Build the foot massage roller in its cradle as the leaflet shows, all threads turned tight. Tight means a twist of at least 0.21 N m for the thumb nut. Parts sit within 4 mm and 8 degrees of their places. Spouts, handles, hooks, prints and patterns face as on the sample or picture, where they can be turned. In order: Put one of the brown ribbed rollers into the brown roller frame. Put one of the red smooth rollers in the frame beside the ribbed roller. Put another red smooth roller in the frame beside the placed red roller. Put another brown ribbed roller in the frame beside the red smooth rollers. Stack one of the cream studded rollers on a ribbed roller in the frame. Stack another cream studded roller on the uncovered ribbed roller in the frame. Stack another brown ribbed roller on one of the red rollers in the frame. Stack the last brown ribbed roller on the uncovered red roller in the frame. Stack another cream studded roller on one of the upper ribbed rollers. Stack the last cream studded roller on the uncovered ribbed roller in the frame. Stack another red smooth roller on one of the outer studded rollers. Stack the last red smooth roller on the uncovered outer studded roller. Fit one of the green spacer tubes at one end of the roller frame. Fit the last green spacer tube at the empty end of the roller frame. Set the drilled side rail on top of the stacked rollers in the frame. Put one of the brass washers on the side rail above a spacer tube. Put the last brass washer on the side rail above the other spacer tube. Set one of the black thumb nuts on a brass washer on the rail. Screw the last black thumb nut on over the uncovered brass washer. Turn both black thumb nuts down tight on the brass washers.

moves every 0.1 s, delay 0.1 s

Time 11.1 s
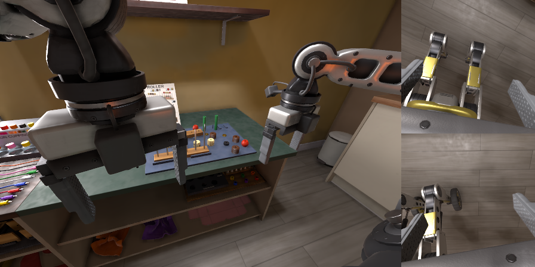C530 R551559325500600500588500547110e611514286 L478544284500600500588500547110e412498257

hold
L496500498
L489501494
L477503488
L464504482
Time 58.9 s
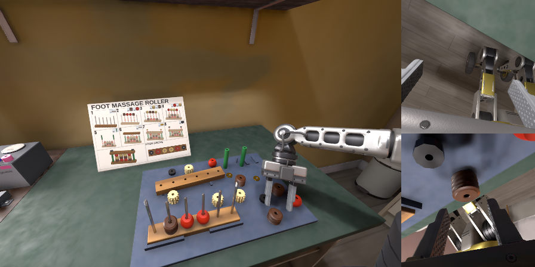C530 R557602315483581444596500471049e611535293 L407551249500600500588500547110e376524191

R500526499
R500522499
R500514500
R500506500
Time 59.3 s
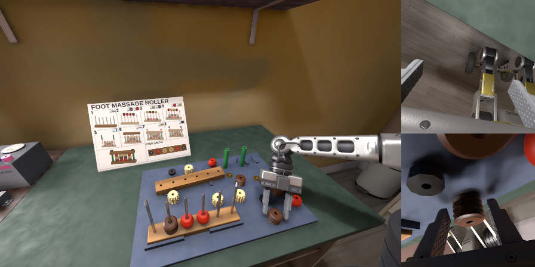C530 R557611314483581444596500471049e610537296 L407551249500600500588500547110e376524191

hold
hold
R500500500500500500482
hold
hold
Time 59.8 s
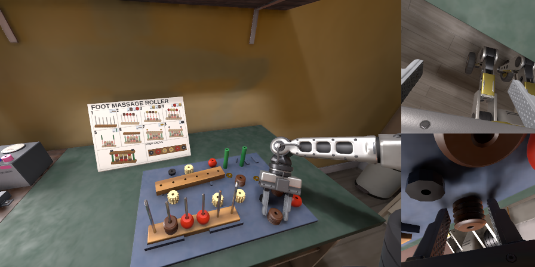C530 R557612314483581444596500471037e609537296 L407551249500600500588500547110e376524191

hold
R500499500
R499494500500500500493
R498486500
R494474500
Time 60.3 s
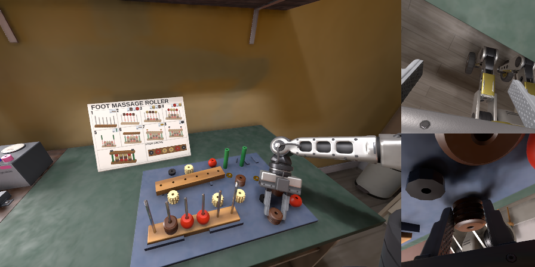C530 R557611314483581444596500471037e609537296 L407551249500600500588500547110e376524191

R488464500
R480457500
R475455499
R472455499
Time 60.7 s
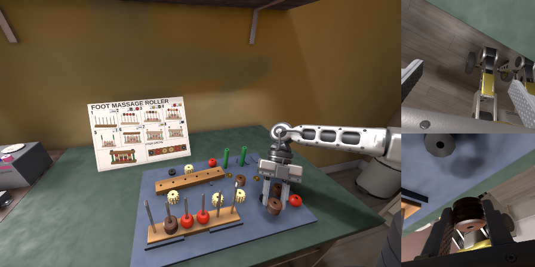C530 R552597314483581444596500471037e610536295 L407551249500600500588500547110e376524191

R471456499
R470457499
R467460499e483495521 Le500501500
R461469499
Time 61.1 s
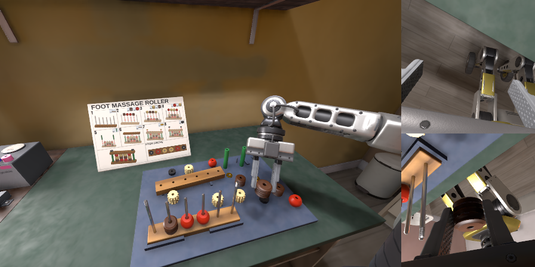C530 R539578314483581444596500471037e606535301 L407551249500600500588500547110e376524191

R455480499
R453496499
R457507499
R471513500
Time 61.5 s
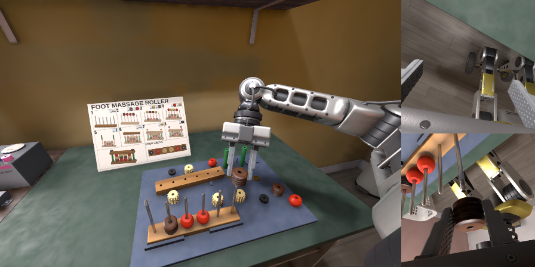C530 R521569314483581444596500471037e594533313 L407551249500600500588500547110e376525191

R486514500
R495509500
hold
hold
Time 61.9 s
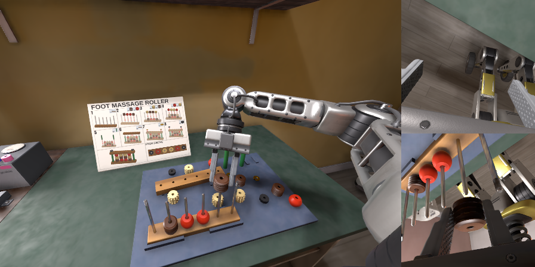C530 R512573314483581444596500471037e588535317 L407551249500600500588500547110e376525191

hold
R501506500
R501513500
R501520500
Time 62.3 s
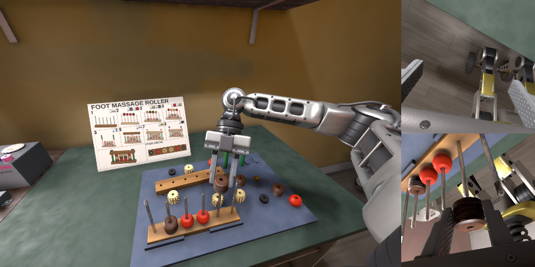C530 R513576314483581444596500471037e589536317 L407551249500600500588500547110e376525191

R500527500e500504500
R500539500
R500547500
R500549500
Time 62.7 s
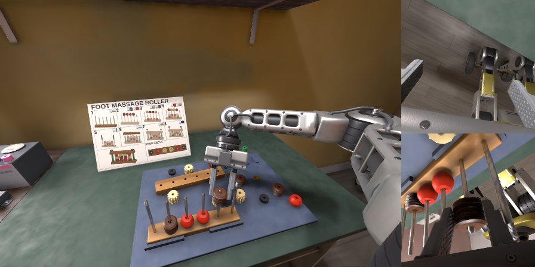C530 R513589314483581443596500471037e589538317 L407551249500600500588500547110e376525191

R500544501
R501532500
R500518500
R500507500
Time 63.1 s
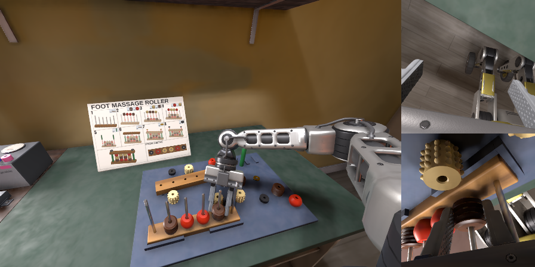C530 R513606314483581443596500471037e587544318 L407551249500600500588500547110e376525191

hold
hold
R500501500501500500510
R500501500501500500504
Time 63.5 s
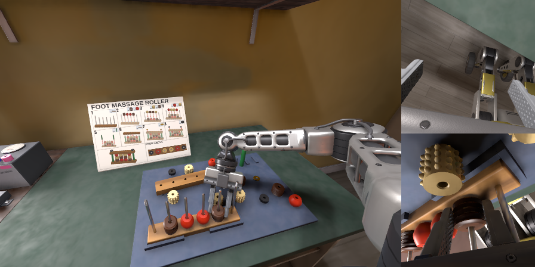C530 R513607314483581444596500471038e587545318 L407551249500600500588500547110e376525191

R501497500500500499500
R501490500
R500478500
R499465500
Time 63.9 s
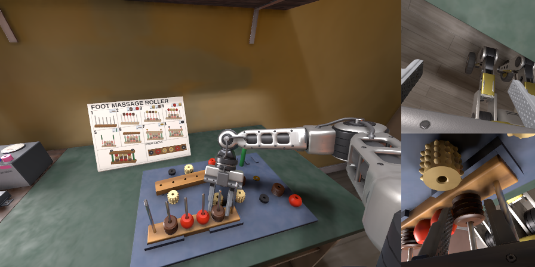C530 R513604314483581444596500470041e587544318 L407551249500600500588500547110e376525191

R499456500e504485499
R500451500e502483500
R499451500e502485500
R498453500e497486503
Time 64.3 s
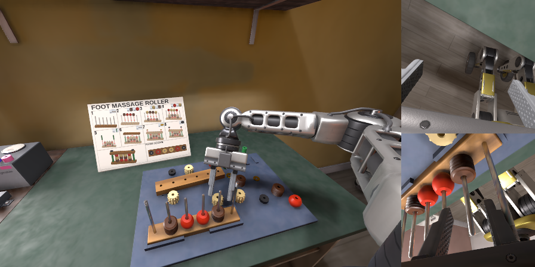C530 R513585314483581444596500470041e589538317 L407551249500600500588500547110e376525191

R492465503503499499500
R483483507508500498500
R475501511511500497500
R468515515514500496500
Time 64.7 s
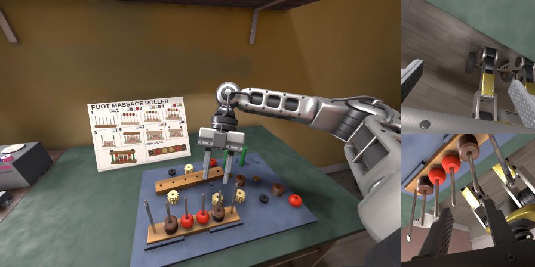C530 R508573316485586451596500471041e585533319 L407551249500600500588500547110e376525191

R465524517516500495500
R464528517517500495500
R464530517518500495500
R464530517518500495500
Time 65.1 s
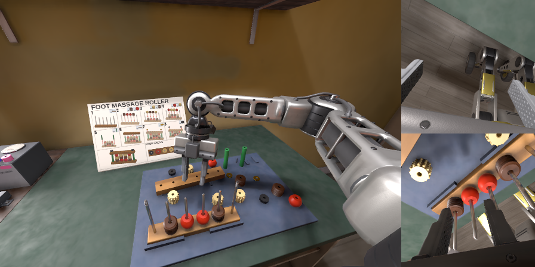C530 R493583323492596472596499471041e570533326 L407551249500600500588500547110e376525191

R466530516517500496500e459502508
R469531515515500496500e462502505
R476528512512500497500
R486521507507500498500
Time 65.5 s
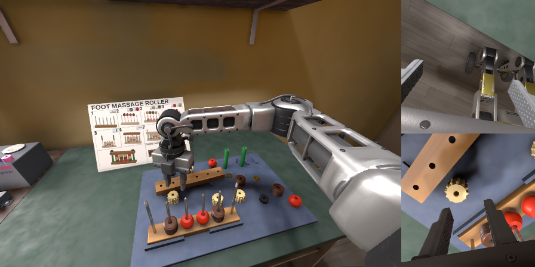C530 R478596330499600495596499471041e552534330 L407551249500600500588500547110e376525191

R494513503504500500500
hold
R500501500500500500500
hold
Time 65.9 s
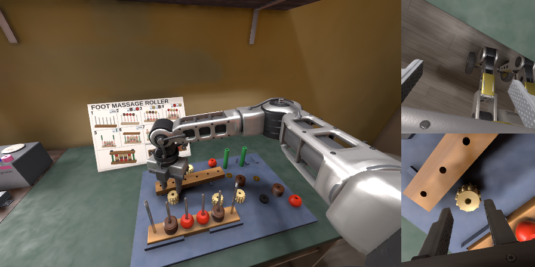C530 R476601331500600501596500471041e547536330 L407551249500600500588500547110e376525191

R500500500
R500503500500500500507
R500509500
R500518500
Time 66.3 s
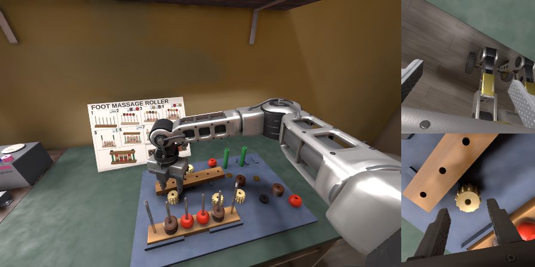C530 R476602331500600500596500471048e547536330 L407551249500600500588500547110e376525191

R500525501
R500525501
R500518500
R500510500
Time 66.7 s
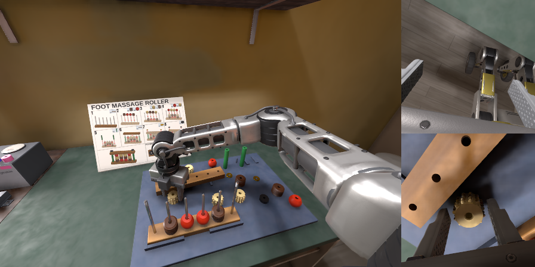C530 R476611332500600500596500471048e546541330 L407551249500600500588500547110e376525191

hold
hold
hold
R500499500500500500483
hold
